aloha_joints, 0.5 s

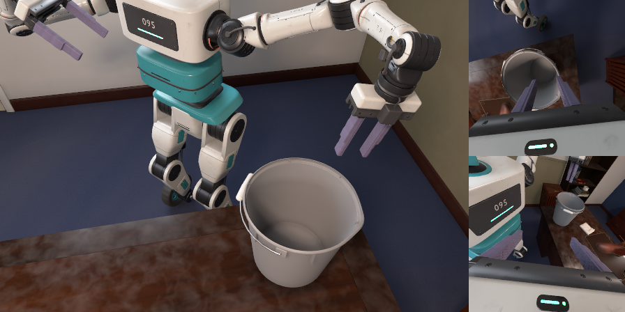R joints 79 37 -37 109 -54 89 -33, 329 -34 472, -24 77 -60, 92 38 11, 128. L joints 37 122 -39 69 -56 103 4, 213 666 385, 9 -17 -98, -64 74 -19, 52. Torso joints 378. Camera 843 769 993, -56 -38 -74, -56 83 1
[0.640, 2.125, -0.674, 1.203, -0.982, 1.790, 0.078, 0.41, 1.375, 0.650, -0.653, 1.897, -0.942, 1.558, -0.573, 1.00, 0.378]

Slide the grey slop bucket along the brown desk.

[0.536, 2.018, -0.717, 1.072, -1.040, 1.724, 0.123, 0.41, 1.375, 0.650, -0.653, 1.897, -0.941, 1.559, -0.573, 1.00, 0.378]
